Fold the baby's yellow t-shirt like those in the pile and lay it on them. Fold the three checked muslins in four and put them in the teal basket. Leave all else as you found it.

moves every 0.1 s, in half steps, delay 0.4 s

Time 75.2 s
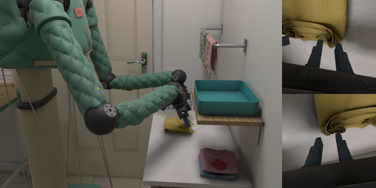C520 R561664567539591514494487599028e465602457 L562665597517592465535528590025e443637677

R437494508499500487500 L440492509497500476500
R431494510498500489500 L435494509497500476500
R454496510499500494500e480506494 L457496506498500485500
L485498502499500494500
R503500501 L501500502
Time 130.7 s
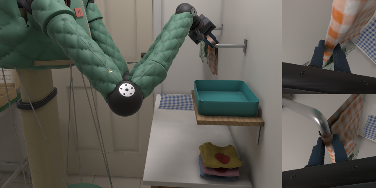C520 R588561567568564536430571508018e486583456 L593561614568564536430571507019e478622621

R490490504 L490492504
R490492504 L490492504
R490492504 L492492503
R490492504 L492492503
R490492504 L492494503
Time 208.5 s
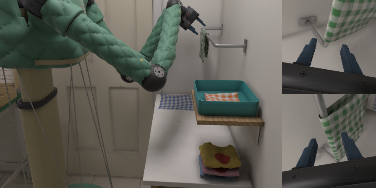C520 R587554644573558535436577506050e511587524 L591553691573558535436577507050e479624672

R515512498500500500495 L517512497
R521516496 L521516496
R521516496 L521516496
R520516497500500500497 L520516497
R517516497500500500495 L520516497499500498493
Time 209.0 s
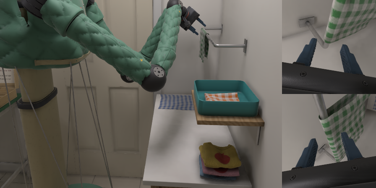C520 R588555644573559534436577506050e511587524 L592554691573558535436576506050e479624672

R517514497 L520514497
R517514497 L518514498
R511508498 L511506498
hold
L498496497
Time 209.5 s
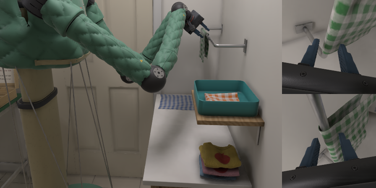C520 R594560644573559534436576506040e511588523 L599560691573558535436577506040e478624671

hold
hold
R498496497
R498496497
hold
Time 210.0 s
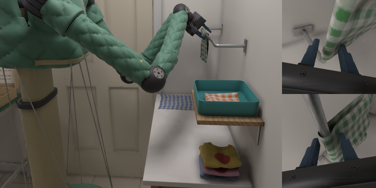C520 R596562644573559534436576506040e511588523 L601562691574558535436577506040e478624670

hold
R496496498502500499497 L496496498500500500497
hold
hold
R496496498500500500497 L496496498502500499497
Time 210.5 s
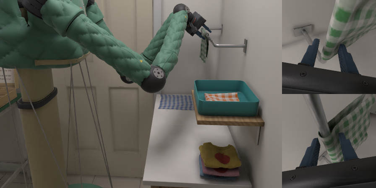C520 R596562644573559534436576506040e511588523 L601562691574558535436577506040e478624670

hold
R498496497500500500497 L499496498500500500497
hold
R498496497500500500497 L496496498500500500497
L496496498
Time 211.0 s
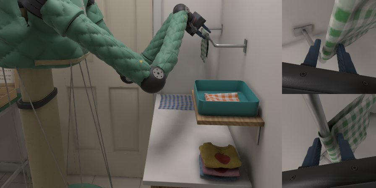C520 R596562643573558535436577507034e510588523 L601562691574558535436577506034e478625670

R497496499500500500497 L496496498500500500497e505496509
Le505496509
R496496498499500498497 L497496499500500500497
R496496498
R496496498500500500497 L498496497500500500497
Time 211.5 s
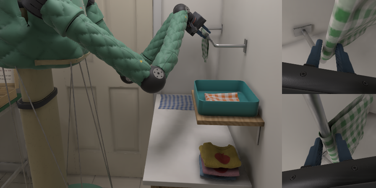C520 R596561643573558535436576507025e510588523 L601562691574558535436577506025e478625670

hold
R496498498500500500497 L496496498500500500497
hold
hold
hold
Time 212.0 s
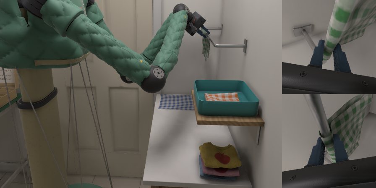C520 R596561643573558534436577506019e511588523 L601562691573558535436577506020e478624671

hold
hold
hold
hold
hold
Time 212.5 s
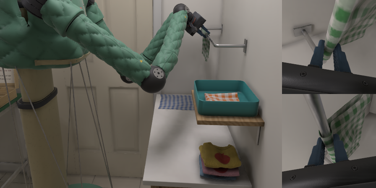C520 R596561643574558534436577506019e511588523 L601562691573558535436577506019e478624671

R494496499 L494494499
R492494498 L492492498
R492492498 L492492498
R490490499 L490492499
R488490500 L490490499
R487488498 L490490499
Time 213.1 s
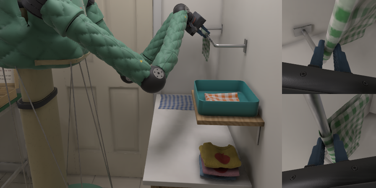C520 R596561643574558534436577506019e511588523 L601561691573558535436577506019e478624671

R487490498 L489490497
R490490499 L489490497
R492492498 L490492499
R492492498 L492492498500500500497
R492492498 L493492500
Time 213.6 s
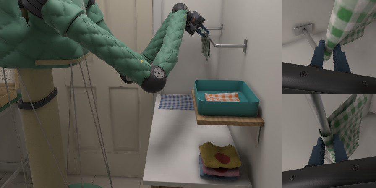C520 R595560644574558534436577506018e511588523 L600560691573558535436577506018e478624671

L493494500
R494496499500500500497 L494496499500500500497
R494494499 L496496498
R494494499500500500497 L496496498501500502497
R494494499 L494494499
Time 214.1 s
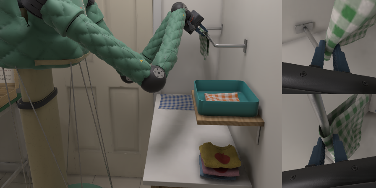C520 R593559644574558534436577506017e511588523 L598559691574558535436577506016e478624671

R494494499500500500497 L494494499500500500497
R493494497 L493494497
R493494497 L493492497
R492492498 L492492498
R492492498 L492492498
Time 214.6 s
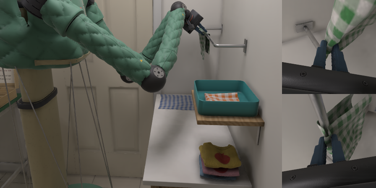C520 R593558644574558534436577506012e511588523 L597558691573559535436577506012e478624671

R492492498 L492492498
R490492499 L490490499
R490490499 L490490499
R490490499 L490488499
R490488499 L490488499
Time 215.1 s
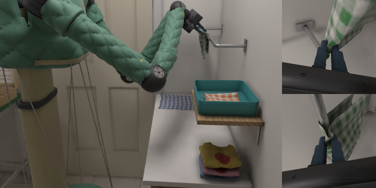C520 R592557644574558534436577506011e511587523 L596558691573559535436577506011e478624671

R487488498 L487488498
R487488498 L487488498
R490492499
L494494499
hold
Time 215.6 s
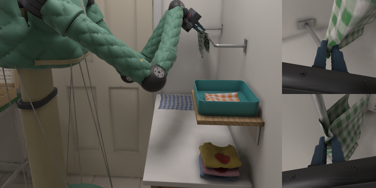C520 R590556644574558534436577506011e511587524 L594556691573558535436577506011e479624671

hold
hold
hold
hold
hold
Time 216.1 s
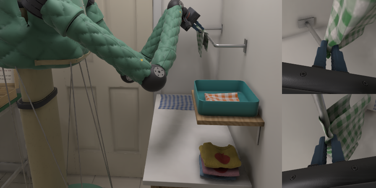C520 R588555644574558534436577506011e511587524 L593555692573558535436577506011e479624672

hold
hold
hold
hold
hold
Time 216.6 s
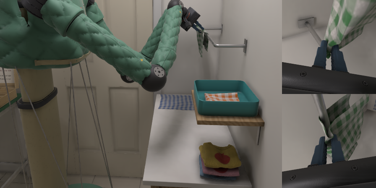C520 R588555644574558534436577506011e511587524 L593555692573558535436577506011e479624672

hold
hold
R496496498500500500495 L496496498502500499495
R496496498500500500495 L496496498502500499495
L498496497500500500495
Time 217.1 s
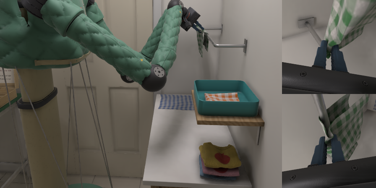C520 R588555644574558534436577506011e511587524 L593555692573558535436577506011e479624672

hold
hold
hold
R496496498502500499490
hold
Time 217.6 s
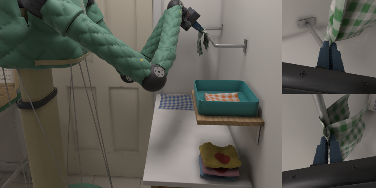C520 R588555644573559534436577506006e511587524 L593555691573558535436577506003e478624672

hold
hold
hold
hold
L494496499
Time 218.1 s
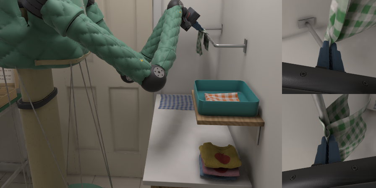C520 R588555644574558535436577507002e511587524 L593555691573558535436577506003e479624671

hold
L496494498
hold
hold
hold
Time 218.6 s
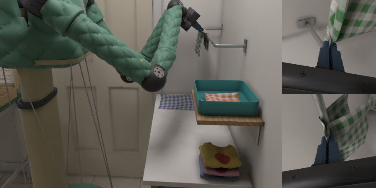C520 R588555644574558535436577507002e511587524 L593555692573558535436577506003e478624672

hold
hold
hold
hold
hold
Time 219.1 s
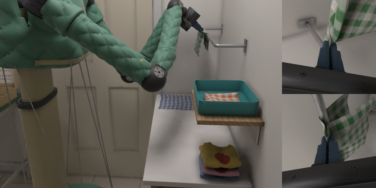C520 R588555644574558535436577507002e511587524 L593555692573558535436577506003e479624671

hold
hold
hold
hold
hold
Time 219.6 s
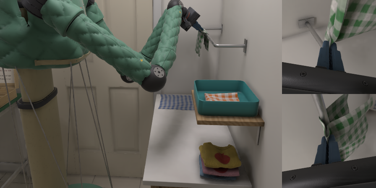C520 R588555644574558535436577507002e511587524 L593555692573558535436577506003e479624671

hold
hold
hold
hold
hold
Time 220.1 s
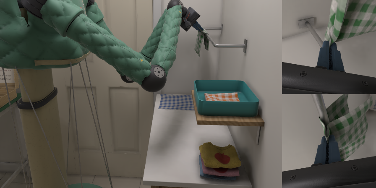C520 R588555644574558535436577507002e511587524 L593555692573558535436577506003e479624671

hold
hold
hold
hold
R485462498500500496500 L481462500500500496500e514490508
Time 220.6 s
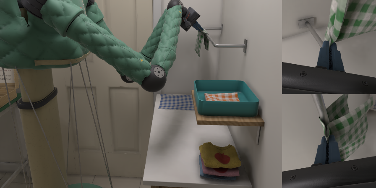C520 R588555644574558535436577507002e511587524 L593555692573558535436577506003e479624671

R473430498499500494500 L465428500500500493500e528482511
R466420498499500491500 L458418500499500491500e532480506
R465428496499500491500 L461426498499500491500e530482503
R467440492499500491500 L465440496499500491500e522488501
R468448489499500491500 L466446495499500491500e516490499
R467458488498500489500 L466456495499500491500e509494499
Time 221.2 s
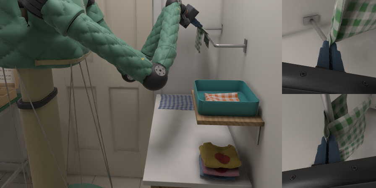C520 R586548644575556534438578506002e513585524 L590548692575556535438578506003e481622673

R466464486498500489500 L468464494499500491500
R463474485499500491500 L470474493499500491500
R463482483499500491500 L469482491499500491500
R461494479500502496500 L468494487500502493500
R461504475500506500500 L469504479502504499500
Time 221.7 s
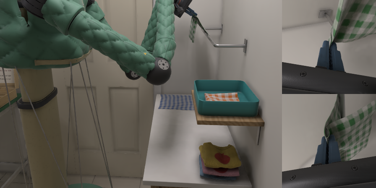C520 R577533643579550534445583505002e516580524 L581533691579550534445583506003e486619673

R459516469501508502500 L472514470501506502500
R458524462501508502500 L473522460500508504500e472518489
R461530456500508504500 L479530454500508504500e469520488
R468530452501510506500 L486532450501510506500e470520486
R471538445503514508500 L491540444503512508500e466520483
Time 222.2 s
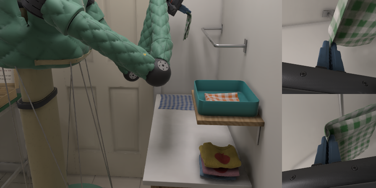C520 R568531638582547532449586506002e515581521 L573530689583546532450586506003e483622671

R471544442503516508500 L496546437504514510500e464518484
R471550438504516510500 L498552433504516510500
R470556432504518510500 L501558429504516510500
R472564428504518510500 L502564423504516510500
R474566427504518510500 L504568420504518510500e456520482
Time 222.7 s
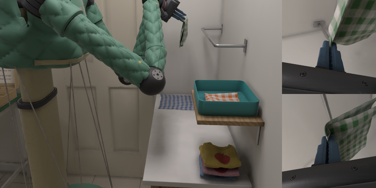C520 R559539627583550526446583512002e509589514 L568539676583550526447584512003e474627668

R474570427504516510500 L504572420506518510500
R475572429504516510500 L507574420506516510500
R476574430504516510500 L509576419504516510500
R478574434504518510500 L510576421504516510500e463512485
R482574441502518511500 L509576426504516510500e470510493
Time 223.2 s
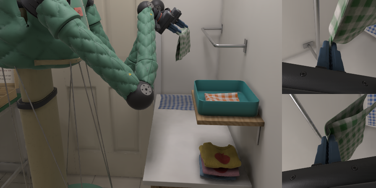C520 R553555610581556515442578523002e496600503 L569555658581556515442578522003e463632662

R485572448504518510500 L509576431504516510500e475508494
R488568458504518510500 L512572436504518510500
R492566465505518509500 L514568442505518509500
R496566470507518507500 L515568444507520507500
R495564473507520507500 L516568446507520507500
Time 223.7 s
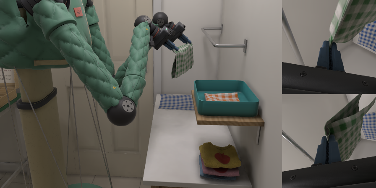C520 R547575592578563505439572534002e479611489 L571575637578563506439572534003e452637658

R495562473506520506500 L518564449507520507500e503498512
R496564474506520506500 L521564450506522506500
R499566475506520506500 L524564452506522506500
R501562478509520506500 L524564452506520506500
R502564480509520506500 L527564453507520507500
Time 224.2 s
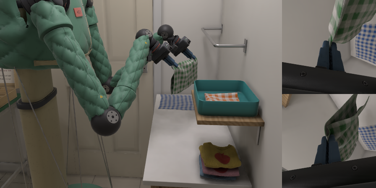C520 R546594583573569496441565548002e464618484 L576593622573568497441565548003e447638658

R501562483506520506500 L528564454507520507500
R504564483506520506500 L531562459506520506500e531490512
R506566487507520507500 L532564461506522506500
R508564490506520506500e482514516 L532562464506522506500
R509560492506520506500 L531560467506520506500
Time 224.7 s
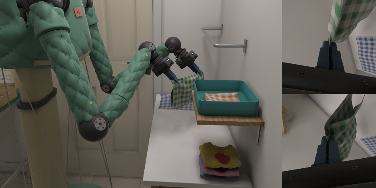C520 R546612576567573488447558562002e452624484 L583611609567573489447558562003e448637660

R507536496505512504500 L520536478505512504500
R500510500503504501500 L507510493
L497496499
hold
hold
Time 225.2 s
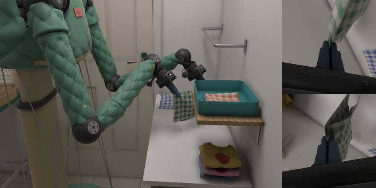C520 R549629573560578481457551574002e445628488 L592629598560578481457551574003e455635662

hold
R499500503 L501498502
L502498503
R498498504
hold
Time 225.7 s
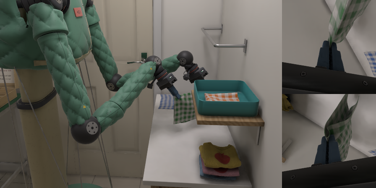C520 R549631573559578481458550575002e444628489 L592630597559578481458550576003e456635662

hold
R497496499
hold
hold
hold
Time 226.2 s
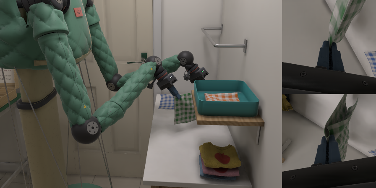C520 R549631573559578481458550575002e444629489 L593630598559578481458550576003e457635662

hold
hold
hold
hold
hold
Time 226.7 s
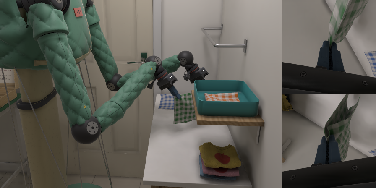C520 R549631573559578481458550575002e444629489 L593630598559578481458550576003e457635662

hold
hold
R492516510499500498500 L492516510496500498500
R487536520496500498500 L487536520
R484542527495500496500 L484544527495500496500
R485540528495500496500 L485540528495500496500
